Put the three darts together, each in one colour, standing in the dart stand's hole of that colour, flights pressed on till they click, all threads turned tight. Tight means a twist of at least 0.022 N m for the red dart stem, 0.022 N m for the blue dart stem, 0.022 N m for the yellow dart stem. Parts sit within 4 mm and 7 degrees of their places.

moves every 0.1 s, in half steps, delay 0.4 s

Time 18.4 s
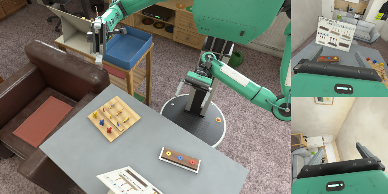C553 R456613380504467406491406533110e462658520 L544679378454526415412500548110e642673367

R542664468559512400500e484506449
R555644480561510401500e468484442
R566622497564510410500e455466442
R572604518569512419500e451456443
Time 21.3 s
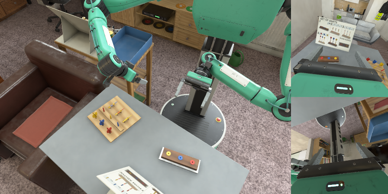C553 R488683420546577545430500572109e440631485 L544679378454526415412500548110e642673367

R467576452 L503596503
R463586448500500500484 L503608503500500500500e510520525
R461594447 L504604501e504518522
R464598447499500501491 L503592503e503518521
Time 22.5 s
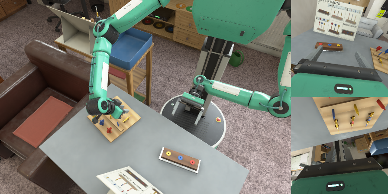C553 R470725396547576545430500572028e452650459 L545718378454526415412500547110e646681377

hold
hold
hold
R504496501
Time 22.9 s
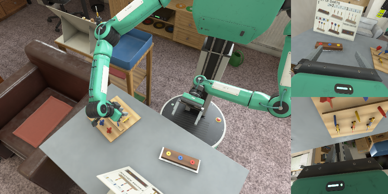C553 R470726396546576545430500572028e452651458 L545718378454526415412500548110e646681377

hold
R504496501
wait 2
R503514503500500500496
R503534505
R506558508
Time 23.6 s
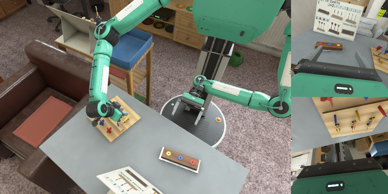C553 R470725396546576545430500572028e452651458 L545718378454526415412500547110e646681377

R506572508499500501500
R506566508e523522480
R504548504e517514481
R503532503
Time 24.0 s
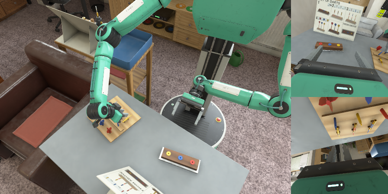C553 R471735397546576545430500572024e455654457 L545718378454526415412500547110e646681377

R503522503
R503512503
hold
hold
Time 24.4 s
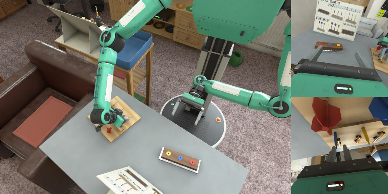C553 R471745398546576545430500572024e458658454 L545718378454526415412500548110e646681377

R501496501500500500476
hold
hold
hold
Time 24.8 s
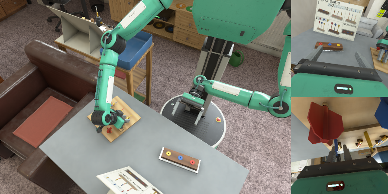C553 R471746398546577545430500572024e459658453 L545718378454526415412500547110e646681377

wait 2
R503480500
R504462498497498500500
R518444486484494497500
R535438472470486489500
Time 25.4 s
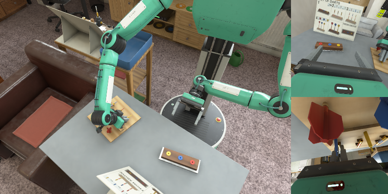C553 R471746398546576545430500572007e459658453 L545718378454526415412500547110e646681377

R551450457454478483500
R563470447442474481500
R570482439437470484500
R568484438437470490500e502510515
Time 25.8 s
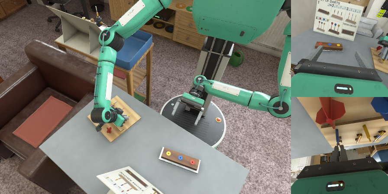C553 R474738395546579540428507569007e455655459 L545718378454526415412500548110e646681377

R567484439436470497500e504510514
R567486439435468504500e508514512
R566488438435468510500e512518508
R566490438436470512500e514522505
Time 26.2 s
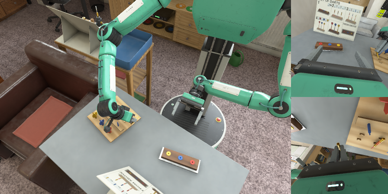C553 R489732382551585511418544537007e454656464 L545718378454526415412500548110e646682377

R568492438434470514500e519524503
R568492438434470517500
R567490439435470520500
R567492442437472519500
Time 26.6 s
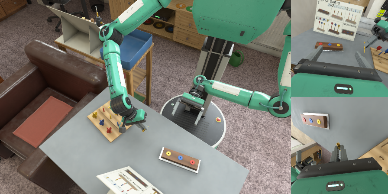C553 R503729368547586482412547494007e456660466 L545718378454526415412500548110e646681377

R563492447443476519500
R554492454450480517500
R538494467464484514500
R524498482479490508500
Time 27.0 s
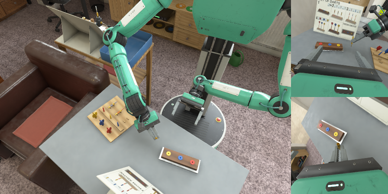C553 R515728356545578456413527459007e461666466 L545718378454526415412500547110e646681377

R512498492489496504500
hold
hold
hold
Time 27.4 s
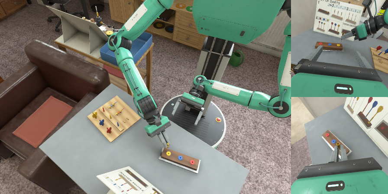C553 R525727347545566439418502442007e466670464 L545718378454526415412500547110e646681377

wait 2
R503510500
R504522498
R505526497
R504522496
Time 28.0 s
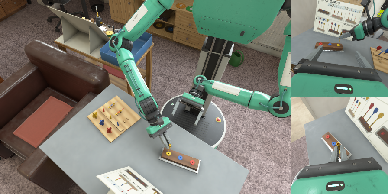C553 R526727347545564438419500441007e466670464 L545718378454526415412500548110e646681377

R503516497
R503510500
R501508501
R501508501
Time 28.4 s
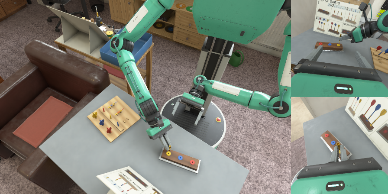C553 R526732346545564438419500441007e468672463 L545718378454526415412500547110e646681377

hold
R504500501
hold
hold
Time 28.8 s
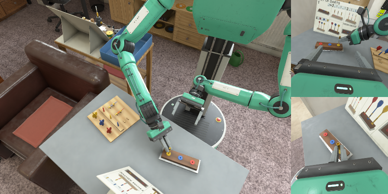C553 R526734346545564438419500441007e469672462 L545718378454526415412500547110e646681377

R501506501
R501512501
R501516501
R501514501
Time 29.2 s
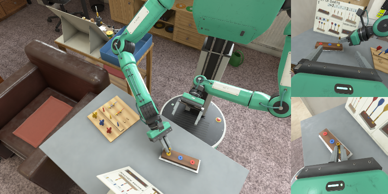C553 R526735346545564438419500441007e469672462 L545718378454526415412500548110e646681377

R503510500
R501504501
hold
hold
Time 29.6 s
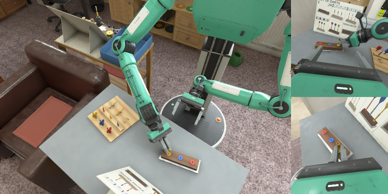C553 R526739346545564438419500441007e470673462 L545718378454526415412500547110e646681377

hold
R503498500500500500518
hold
hold
R501498501
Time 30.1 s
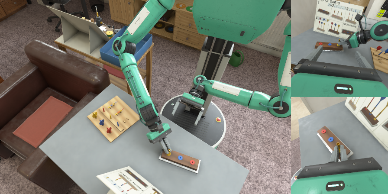C553 R526739346545564438419500441007e470673462 L545718378454526415412500547110e646681377

hold
hold
R501480501
R499460504501500501500
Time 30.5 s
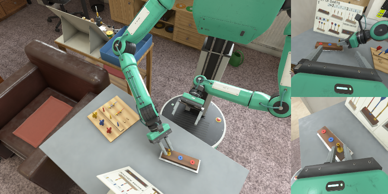C553 R526739346545564438419500441025e470673462 L545718378454526415412500547110e646681377

R488438513510504498500
R473430530521510492500
R444454557539518486500
R420488584555524480500
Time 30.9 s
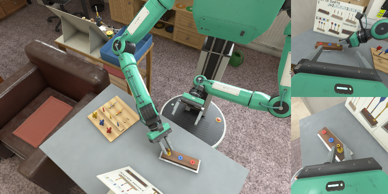C553 R526735346545564438419500441025e469672462 L545718378454526415412500548110e646681377

R408504595564528476500
R407506596567528476500e455450530
R407504596567530479500
R407504596567530482500
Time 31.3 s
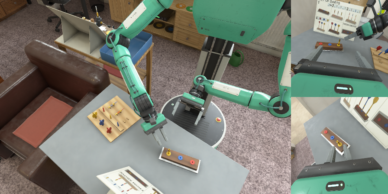C553 R512726360544577455413526459025e460664469 L545718378454526415412500548110e646681377

R407506596567532485500
R407508596567532490503
R405510598568532493500
R405512598568532499500
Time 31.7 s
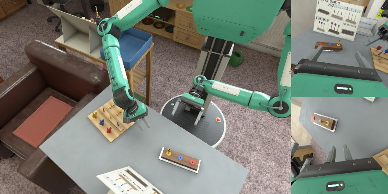C553 R491728380549586484413550499025e451654476 L545718378454526415412500547110e646681377

R404512597568532507500e488476489
R405512595567532514500
R413512589562530517500
R425510578555524516500
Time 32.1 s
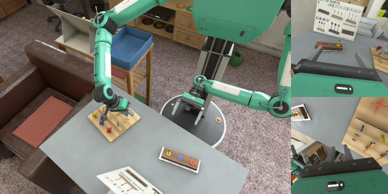C553 R472730398552585511419544539028e447649479 L545718378454526415412500547110e646681377

R445506556539516513500
R467502535525510508500
R487500518512504505500
hold
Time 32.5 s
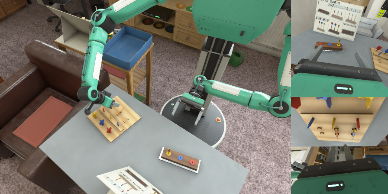C553 R452732418547579540429507570028e446646477 L545718378454526415412500548110e646681377

hold
hold
hold
R501510501500500500495
